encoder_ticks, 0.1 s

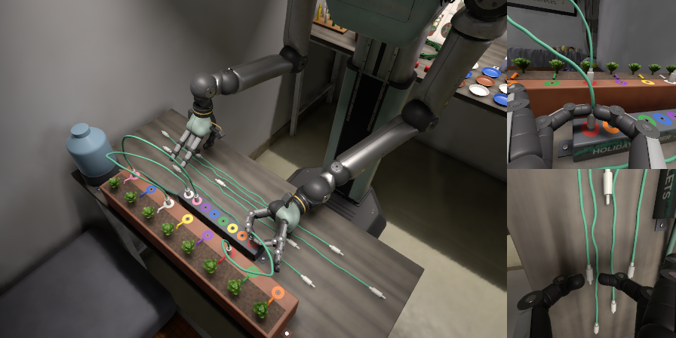R joints -1 -1 10 105 2 -93 -12, 490 -298 41, 19 -1 -98, 98 0 19, 17, tips 0 -18 129, 23 103 129, 0 16 131, -23 102 129. L joints 0 -2 -22 73 10 13 91, 644 44 75, 97 -22 -6, -22 -98 0, 1, tips 0 11 129, 23 -97 134, 0 -7 132, -23 -97 134. Torso joints 810. Base. Camera 967 321 855, -49 -41 -76, -64 77 0
2036,2031,2158,3241,2076,992,1908,17,0,-18,129,23,103,129,0,16,131,-23,102,129,2053,2025,1797,2876,2160,2197,3083,1,0,11,129,23,-97,134,0,-7,132,-23,-97,134,810,0,0,2048

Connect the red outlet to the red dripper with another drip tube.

2038,2032,2157,3239,2076,991,1909,17,0,-19,129,23,102,129,0,17,130,-23,102,129,2047,2027,1798,2882,2159,2152,3078,0,0,8,127,23,-99,133,0,0,128,-23,-98,133,809,0,0,2048
